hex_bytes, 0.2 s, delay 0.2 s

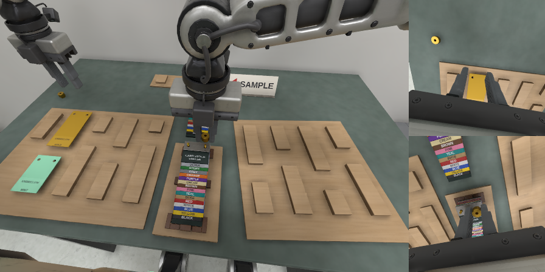R 2 290 232, 0 100 0, 99 0 -10, 17. L -363 285 410, 1 100 0, 98 -1 -18, 34. Base. Head 6 52. Camera 375, 0 78 62, 100 0 0

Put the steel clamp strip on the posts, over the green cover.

8018008007FD7E5800E428A25F283280880D80BB1A800800800800800
